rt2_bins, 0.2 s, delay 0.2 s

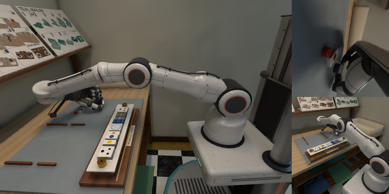R 620 -246 18, -82 -11 -55, 14 -99 0, 20, tips 24 37 155, 24 95 156, 9 63 96, -14 58 85, -30 57 77. Base. Camera 371 519 429, 1 -90 -45, -100 2 -6

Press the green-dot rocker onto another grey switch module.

0 128 128 128 128 128 128 213 128 127 128 128 129 128 128 128 128 128 128 128 128 128 128 128 128 128
